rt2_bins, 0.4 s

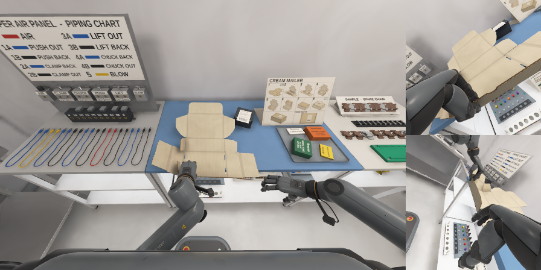R 328 -317 897, 8 13 -99, 50 85 16, 83, tips 17 -3 123, 28 96 125, 6 97 125, -17 97 121. L 405 47 919, 18 0 -98, -98 -3 -18, 0, tips 17 -32 123, 23 -46 123, 6 -48 122, -13 -48 121. Base. Head 0 49. Camera 128 0 1515, 66 0 -75, 0 -100 0

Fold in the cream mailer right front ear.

0 128 128 128 128 128 128 33 128 128 128 128 128 128 128 128 128 128 128 128 130 126 130 128 128 128 255 124 149 136 129 114 135 128 124 129 128 123 130 128 128 128 128 128
